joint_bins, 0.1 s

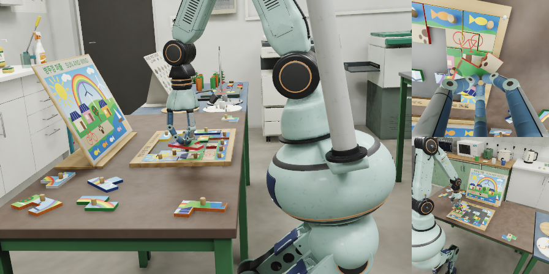R joints 14 4 138 7 28 -87, 281 -69 72, 1 1 -100, 39 92 2, 6, tips 0 -11 146, 11 5 146, -9 5 146. Torso joints 195. Base. Camera 96 1158 402, 10 -96 -26, -99 -9 -6

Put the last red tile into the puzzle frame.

144 130 127 133 129 87 6 128 128 128 128 128 128 128 129 128 128 128 128 128
